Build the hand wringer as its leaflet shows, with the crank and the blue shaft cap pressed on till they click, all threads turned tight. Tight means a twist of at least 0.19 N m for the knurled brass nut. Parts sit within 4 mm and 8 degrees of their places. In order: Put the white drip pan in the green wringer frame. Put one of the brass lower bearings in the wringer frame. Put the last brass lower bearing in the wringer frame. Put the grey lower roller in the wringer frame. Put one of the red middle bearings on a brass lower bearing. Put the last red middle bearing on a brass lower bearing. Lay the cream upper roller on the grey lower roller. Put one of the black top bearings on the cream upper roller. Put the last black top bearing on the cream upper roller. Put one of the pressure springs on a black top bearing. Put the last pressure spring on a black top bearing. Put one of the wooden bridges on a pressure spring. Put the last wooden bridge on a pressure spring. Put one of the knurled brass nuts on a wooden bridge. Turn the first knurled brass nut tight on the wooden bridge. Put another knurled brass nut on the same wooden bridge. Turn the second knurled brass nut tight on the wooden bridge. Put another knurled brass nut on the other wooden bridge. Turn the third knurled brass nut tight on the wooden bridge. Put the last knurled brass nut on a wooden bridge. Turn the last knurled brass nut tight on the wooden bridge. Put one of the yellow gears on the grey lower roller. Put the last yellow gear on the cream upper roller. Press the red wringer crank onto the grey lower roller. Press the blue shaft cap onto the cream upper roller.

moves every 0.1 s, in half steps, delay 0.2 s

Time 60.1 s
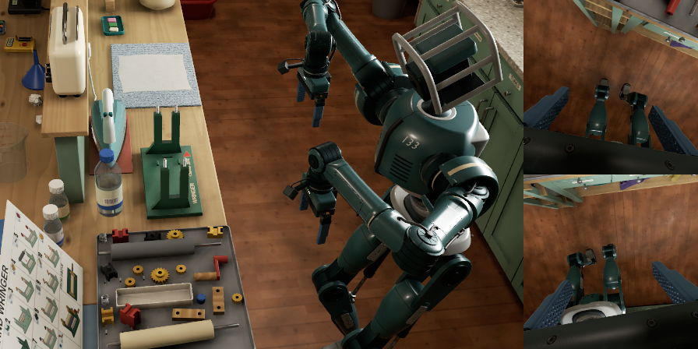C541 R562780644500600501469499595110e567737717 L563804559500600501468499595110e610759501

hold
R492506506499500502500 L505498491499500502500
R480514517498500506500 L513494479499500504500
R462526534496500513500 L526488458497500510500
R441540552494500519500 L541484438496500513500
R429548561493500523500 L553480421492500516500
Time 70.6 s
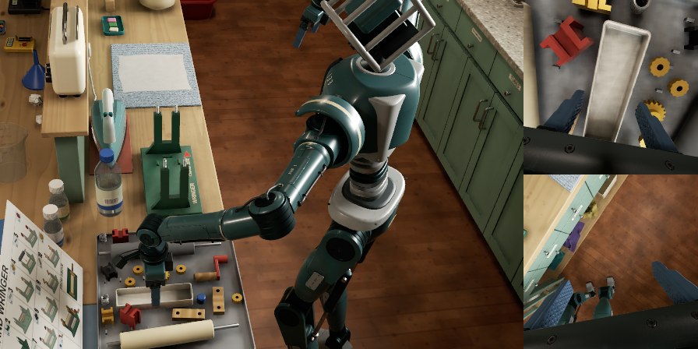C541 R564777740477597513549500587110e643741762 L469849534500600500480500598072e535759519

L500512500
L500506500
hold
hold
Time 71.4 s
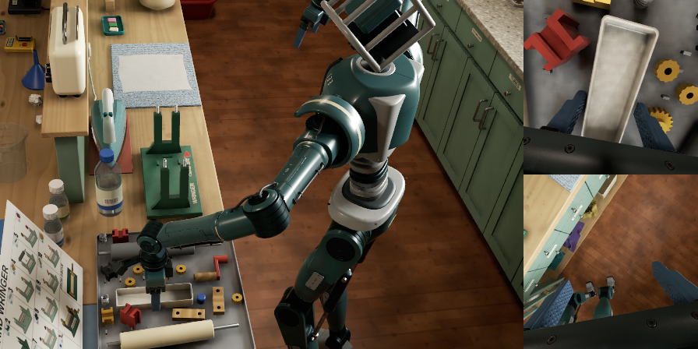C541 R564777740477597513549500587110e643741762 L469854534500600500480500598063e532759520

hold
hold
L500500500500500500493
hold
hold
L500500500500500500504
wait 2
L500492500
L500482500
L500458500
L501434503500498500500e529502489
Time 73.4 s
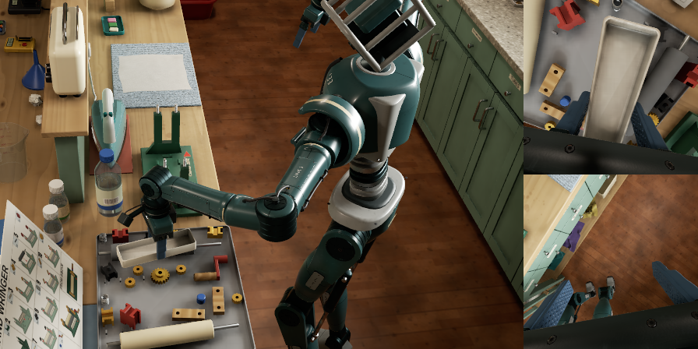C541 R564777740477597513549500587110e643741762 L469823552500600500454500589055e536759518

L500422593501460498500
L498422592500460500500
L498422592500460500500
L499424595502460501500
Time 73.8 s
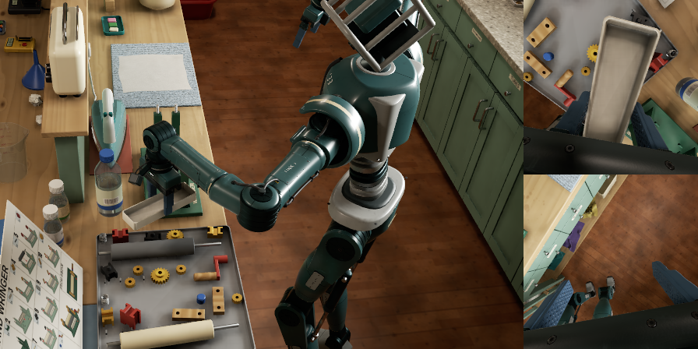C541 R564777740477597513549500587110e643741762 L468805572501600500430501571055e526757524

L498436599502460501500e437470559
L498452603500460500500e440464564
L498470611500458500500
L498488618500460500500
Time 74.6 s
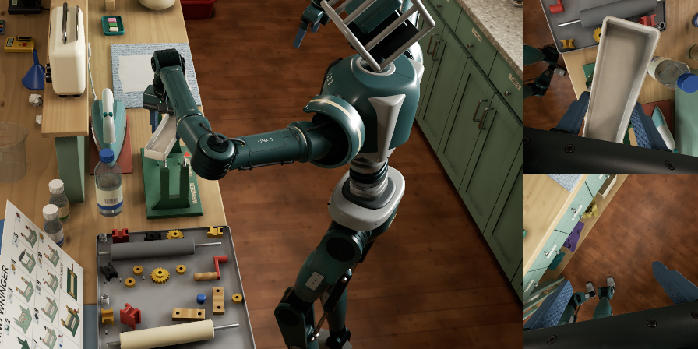C541 R564777740477597513549500587110e643741762 L468786618501600500402501519055e500746552

L498568586502464501500
L497582569500470500500
L498588542500480500500e488528536
L497590520502490501500e494526517
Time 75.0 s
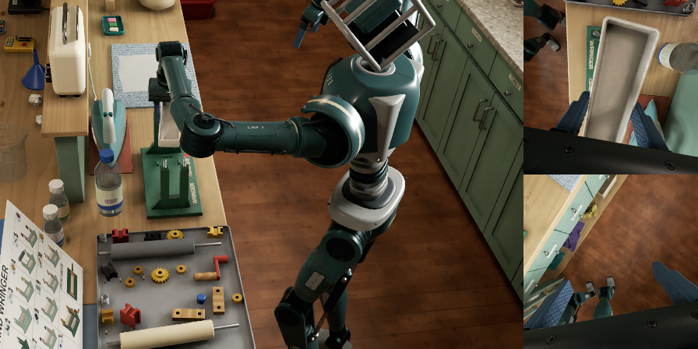C541 R564777740477597513549500587110e643741762 L467796641501600500400501490055e492747569

L498590506e497534501
L498590499e497542501
L501586498e499534504
L501580498
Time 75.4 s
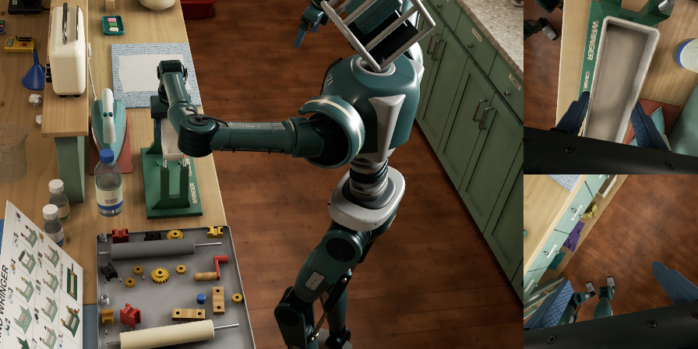C541 R564777740477597513549500587110e643741762 L467815647501600500402501481055e490754575

L500558500
L500538500
L500518500
hold
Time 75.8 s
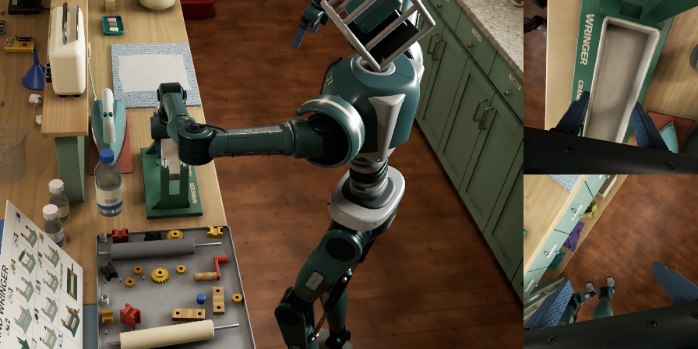C541 R564777740477597513549500587110e643741763 L467832647500600500402501481055e490761576

L500498500
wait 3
L499502502
L499506504
L498518506
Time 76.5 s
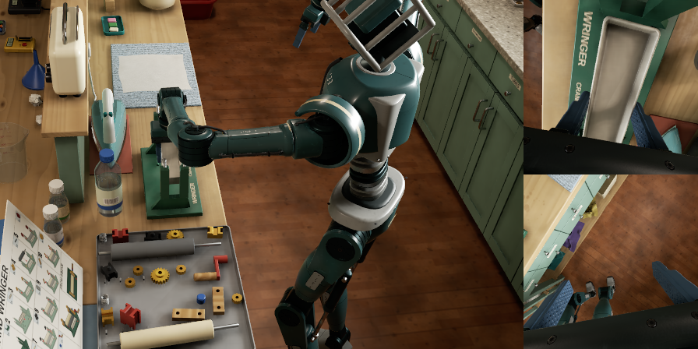C541 R564777740477597513549500587110e643741762 L467834647500600501402500481055e490762576

L496530505
L497542503
L499548502
L500544500
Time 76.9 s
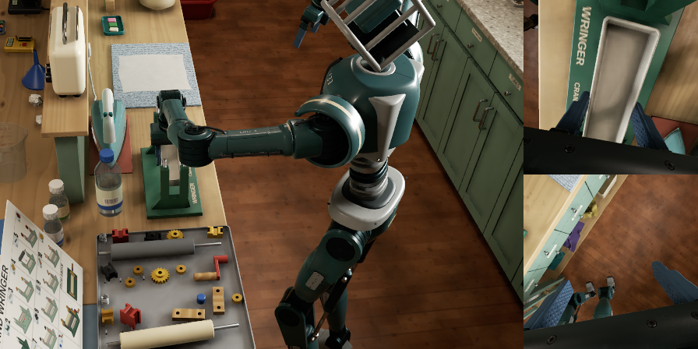C541 R564777740477597513549500587110e643741762 L467838648500600500402500481055e490764578

L500538500
L500526500
L500516500
L500508500
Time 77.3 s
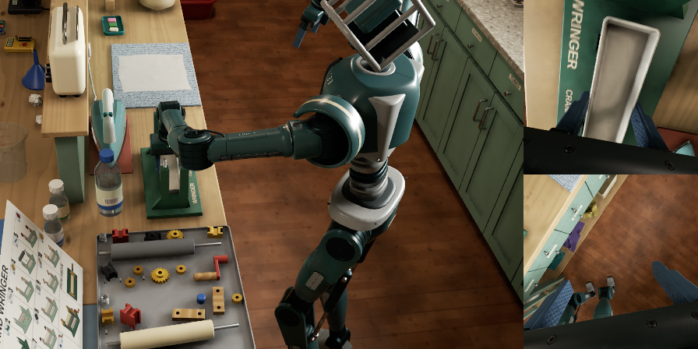C541 R564777740477597513549500587110e643741762 L466848648500600500402500481055e490768580

L500508500500500500500
hold
hold
L500502500500500500510
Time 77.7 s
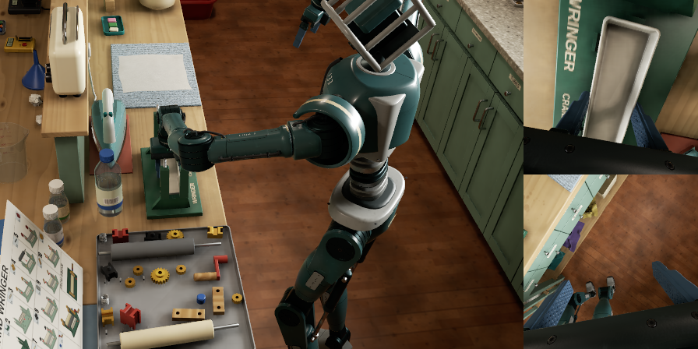C541 R564777740477597513549500587110e643741762 L467850648500600500402500481055e490769581

hold
hold
hold
L500496500
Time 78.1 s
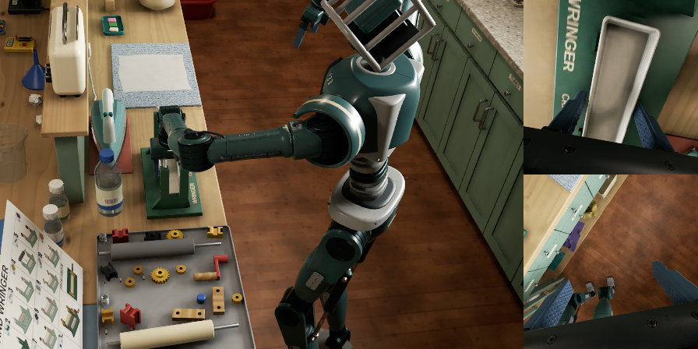C541 R564777740477597513549500587110e643741762 L466851648500600500402500481065e490770581

L500486500
L501468496498502499500
L508440488499512496500
L515414480501522492500
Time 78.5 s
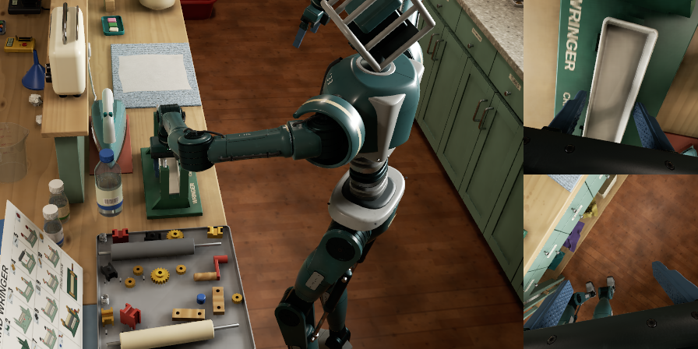C541 R564777740477597513549500587110e643741762 L466849648500600500402500481065e490769580

L524398468503532486500
L530390457504540482500
Re498500499 L531386452505546480500e511454451
L533386452505548480478
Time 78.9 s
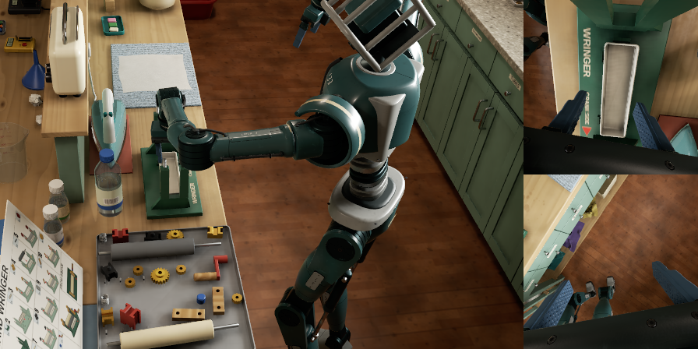C541 R564777740477597513549500587110e643741762 L470830642508600501400508499065e491762573

L536390451507546479500
L539400443509546480500
L546426427511546481500
L556454411512546479500
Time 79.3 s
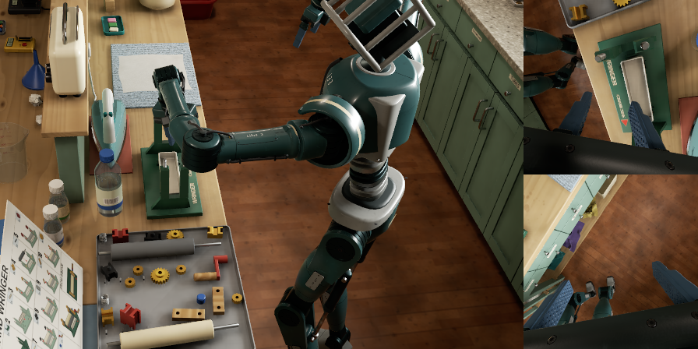C541 R564777740477597513549500587110e643741762 L478805632522598501408520533046e494753563

L564478401513546479500
L568494394516546478500
L565510398518544479500
L558524410520544479500
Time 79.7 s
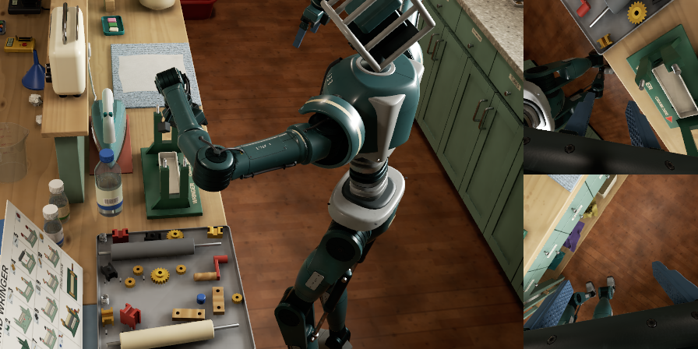C541 R564777740477597512549500587110e643741762 L490796613536593501428527564043e502753547

L543556437522544478500
L526586462523542476500
L512608483524540479500
L506618496526540479500e479516518
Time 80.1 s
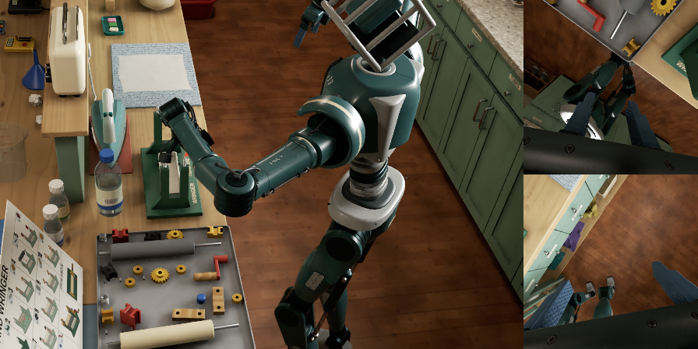C541 R564777740477597513549500587110e643741762 L501805596550587502457523587043e514757532

L504616501527536482500
L501608503527532484500
L502584501521524488500
L502554501513516494500
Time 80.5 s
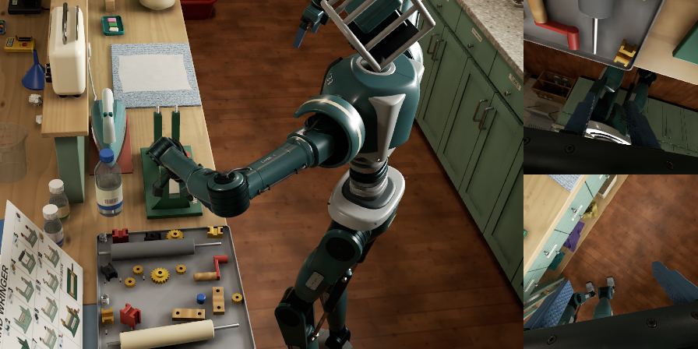C541 R564777740477597513549500587110e643741762 L502830595563578502486509599043e511761535

L500524500507508498500
L500508500
hold
hold
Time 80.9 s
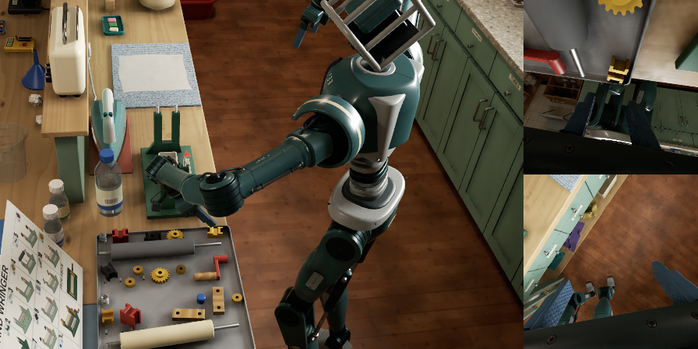C541 R564777740477597513549500587110e643741762 L503840595567574502496500600043e507766540

L497508501
L497520501500498500500
L499534504
L499542504501498498500
L499542502
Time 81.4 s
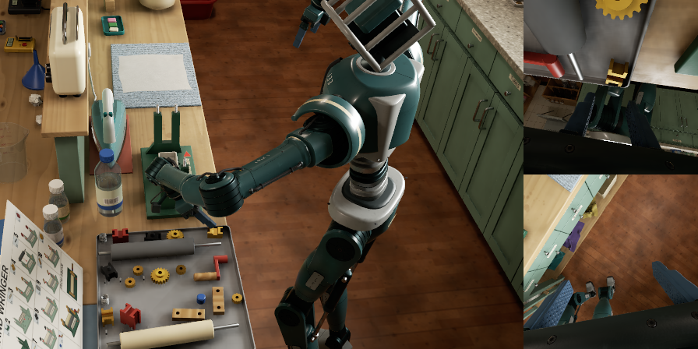C541 R564777740477597513549500587110e643741762 L502842595567575502496500600043e507766541

L499536502
L500524500
L500512500
hold
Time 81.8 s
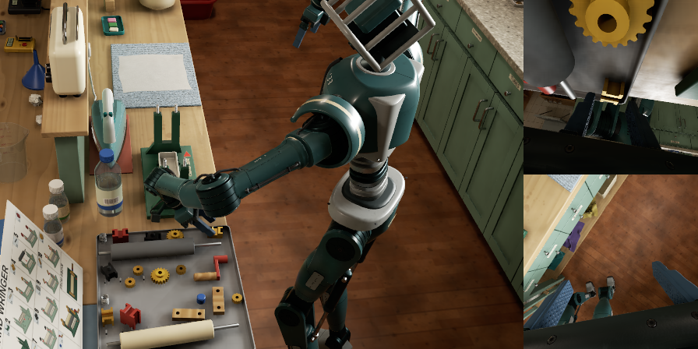C541 R564777740477597513549500587110e643741762 L502851596567574503495500600043e505770544

hold
L500500500500500500475
hold
hold
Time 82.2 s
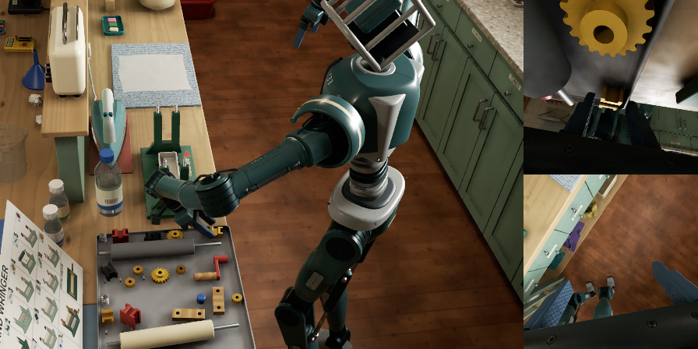C541 R564777740477597513549500587110e643741762 L502852596567574503495500600043e505771544

hold
hold
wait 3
L500492500
L500482500
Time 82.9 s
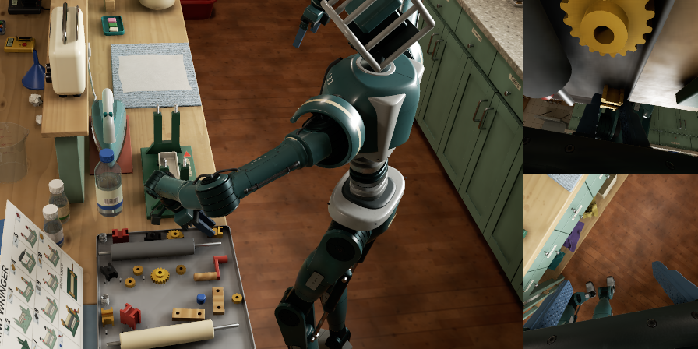C541 R564777740477597513549500587110e643741762 L502852595567574503495500600026e505771544

L500460500499498502500
L500440500497496503500
L499420497489488507500
L499408497479478512500
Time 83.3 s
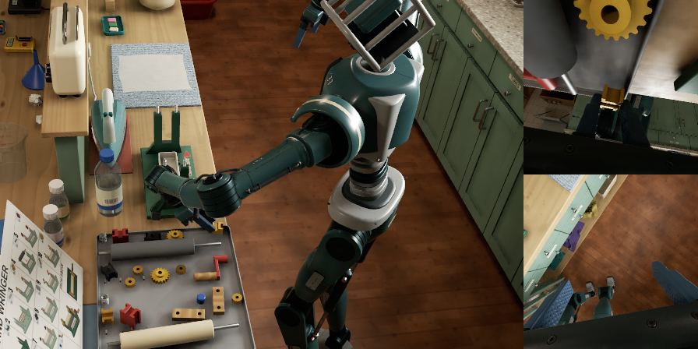C541 R564777740477597513549500587110e643741762 L502846596566575503494501600026e506769542

L497404497470464519500
L496404499462452523500
L494402498461444527500
L494402498462442529500
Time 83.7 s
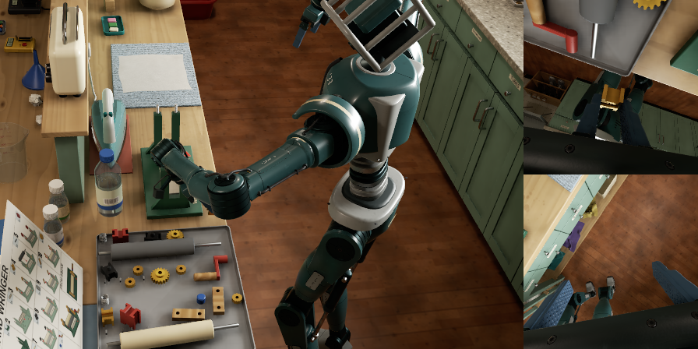C541 R564777740477597513549500587110e643741762 L501827595556583503472516595026e511762535

L494402498467438529500
L494406500469436529500
L488414511473434531500
L483430526477434530500e481480519
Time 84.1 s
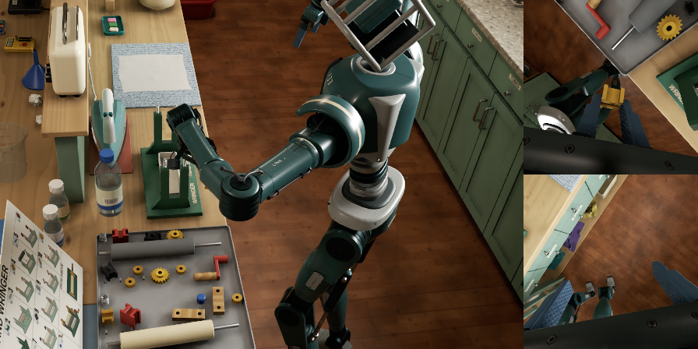C541 R564777740477597513549500587110e643741762 L500805595537593500431527567026e517757530

L474456550481434530500e462478536
L465476572485432531500e448474552
L459490588489432532500e439480568
L457496595495432534500e440480577
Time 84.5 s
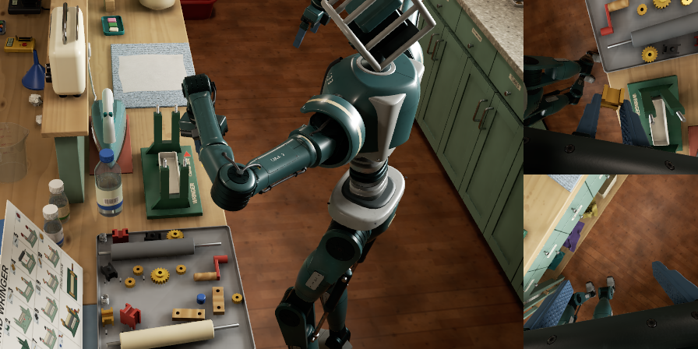C541 R564778740477597513549500587110e643741763 L496792603515599497404516521026e513753533

L457500595498430535500e445476585
L457498595503432535500
L456496597507432534500
L456498597509432535500
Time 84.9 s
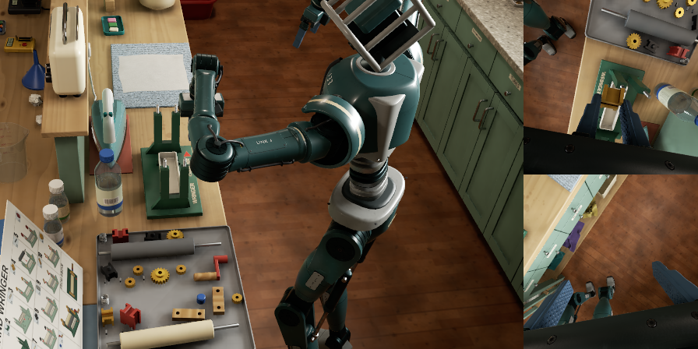C541 R564778740477597513549500587110e643741762 L486791623492600494405491470026e500748550

L456498597513434536500
L458498598517434537500
L458498598521436537500
L459500596524438536500
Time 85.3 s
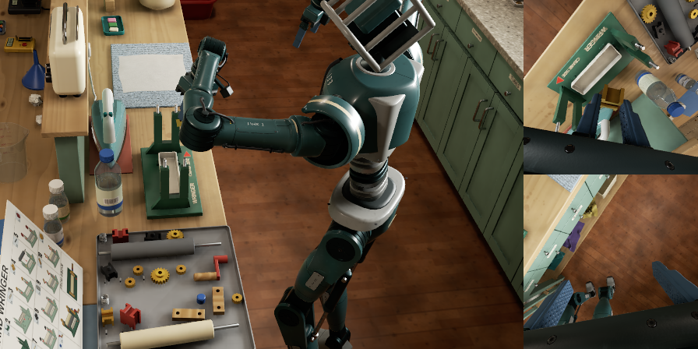C541 R564777740477597513549500587110e643741762 L477791644470595491436473428026e492744571

L458510591527438537500
L459522588531442538500
L464536579534446537500
L470544568533452534500
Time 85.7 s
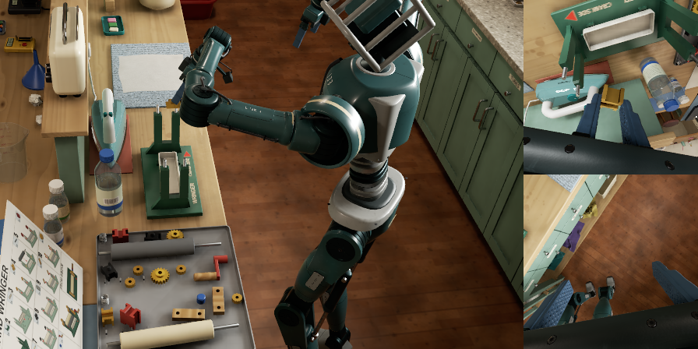C541 R564777740477597513549500587110e643741762 L468792664450586489483477404026e490744593

L477538549525464526500
L485526531518478517500
L491514514510490508500
hold
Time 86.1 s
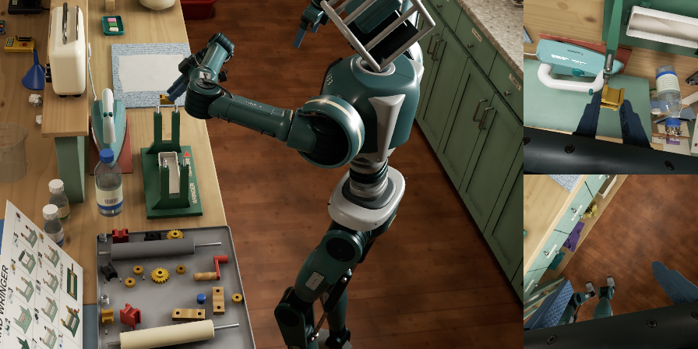C541 R564777741477597513549500587110e643741762 L463799677435575487517497401026e492750609

hold
hold
L502504501e501492503
L502510501e502496507
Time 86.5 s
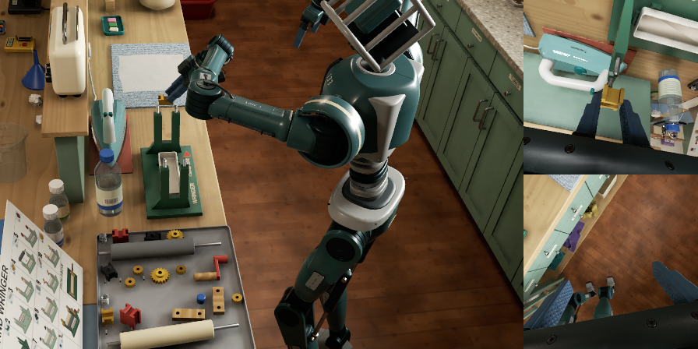C541 R564777740477597513549500587110e643741762 L462800678434574488519501402026e492751610

L503518503497498501500e502508507
L504528501
L502534501
L500536500
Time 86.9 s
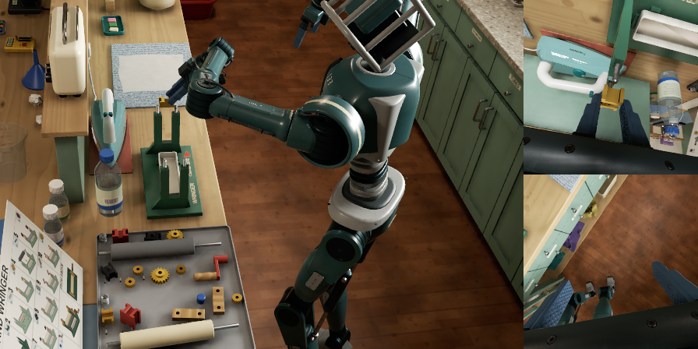C541 R564777740477597513549500587110e643741762 L462803679434574486520500402026e492752611

L500536500
L502536501
L502542501
L500548500
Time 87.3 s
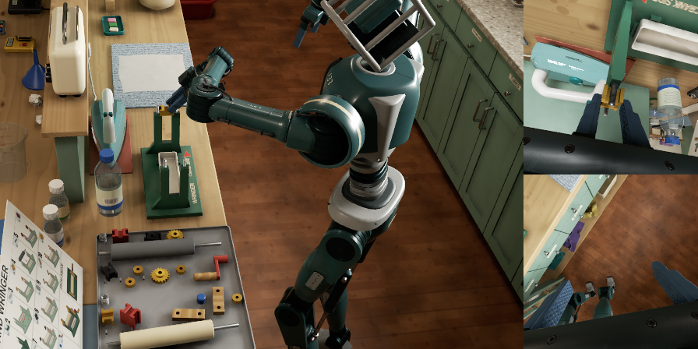C541 R564777740477597513549500587110e643741762 L462811679434574486520500402026e492756612

L498554499
L500558500
L501560498
L500558500
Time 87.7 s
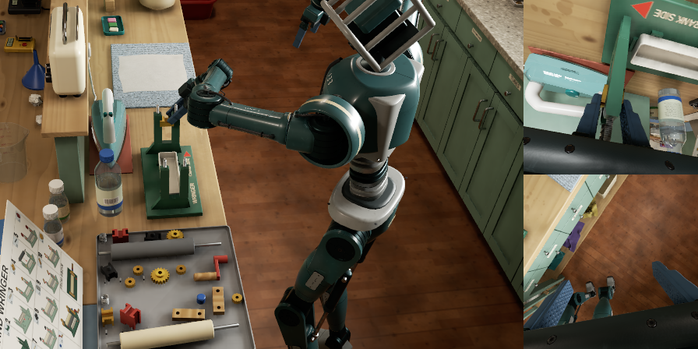C541 R564777740477597513549500587110e643741762 L462822679434574486520499402026e493761613

L500552500
L500544500
L500530500
L500518500
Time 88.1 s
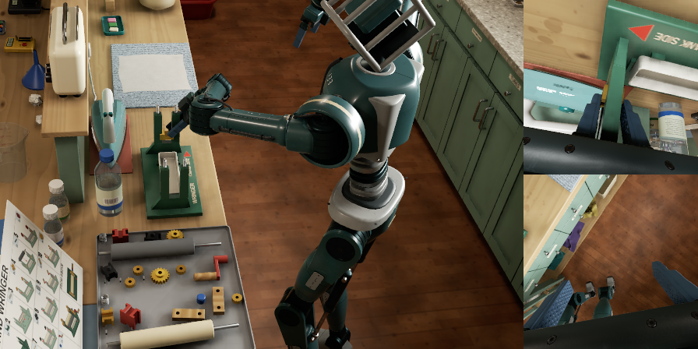C541 R564777740477597513549500587110e643741762 L462834679434574486520499402026e494768615

L501510498
L500506500
L500504500
hold
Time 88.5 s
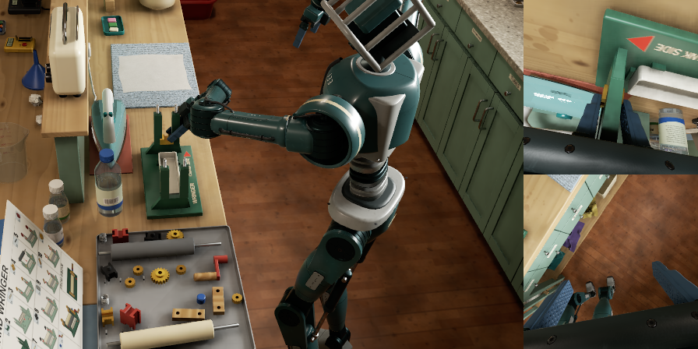C541 R564777740477597513549500587110e643741762 L462838679433573486520500402026e495771616

hold
L500500500
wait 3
L500500500500500500510
hold
hold
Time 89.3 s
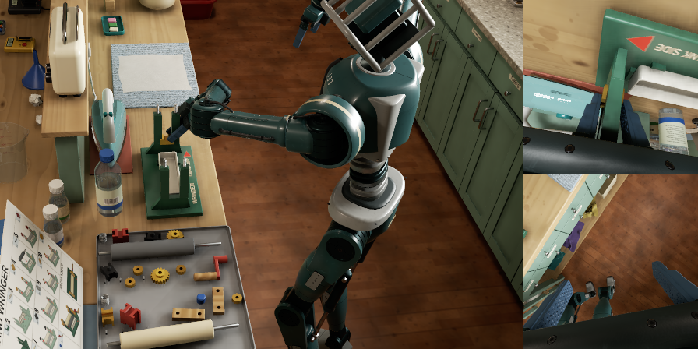C541 R564777740477597513549500587110e643741762 L462838679434573486520500402026e495771616

hold
L500496500
L500486500
L501468498
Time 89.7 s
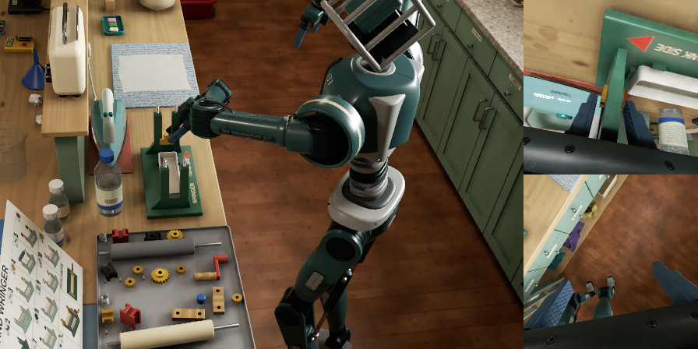C541 R564777740477597513549500587110e643741762 L462838679434573486520499402036e495771616

L501444498
L498424499
L498412499
L500410500
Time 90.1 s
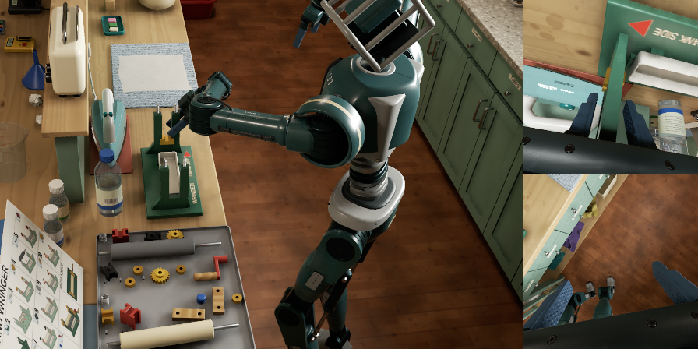C541 R564777740477597513549500587110e643741762 L462829679434573486520500402036e493767614

L499410497
L496416486501496498500
L494428462504490495500
L491442434505484491500
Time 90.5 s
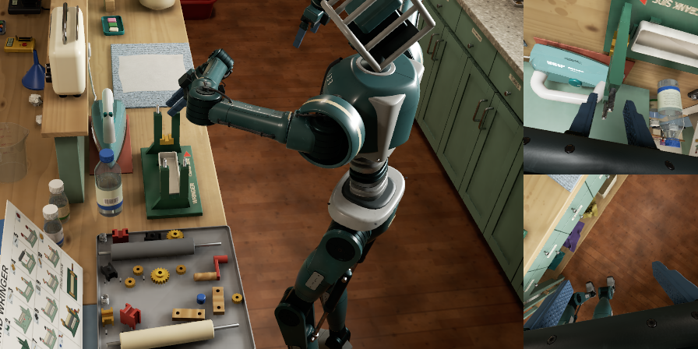C541 R564777740477597513549500587110e643741762 L462809678434574486520500402036e492758612

L486456404508476490500e488474420
L484468387508470490500
L484480380508468490500e497484404
L485490378506466489500e505480400
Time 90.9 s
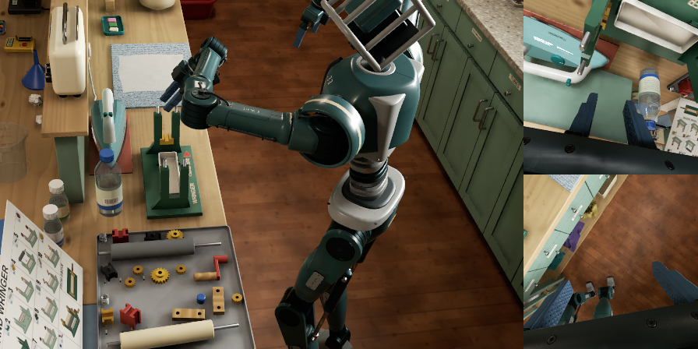C541 R564777740477597513549500587110e643741762 L460798662441579481534503406036e490751599

L484496376506466489500e510488402
L484500376506466489500e515498406
L484502376503466491500
L485506377501466492500
